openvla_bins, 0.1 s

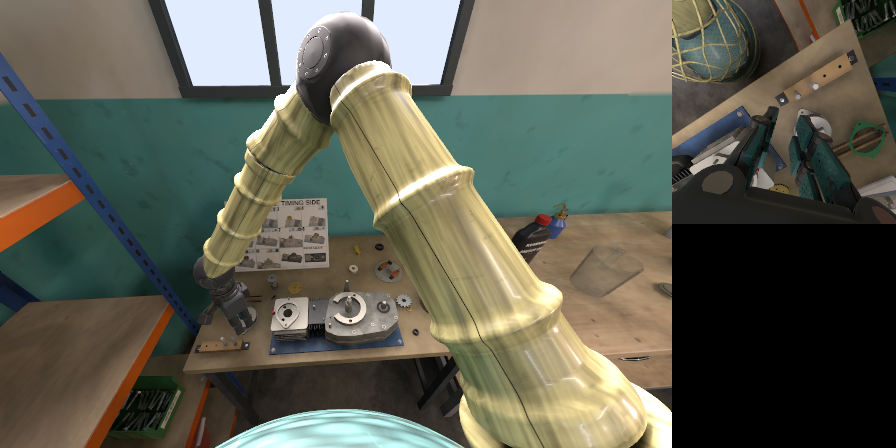R -283 290 667, 0 79 61, -72 -43 55, 26. Camera 1575, 0 -79 -61

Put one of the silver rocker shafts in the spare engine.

123 131 128 128 129 129 59
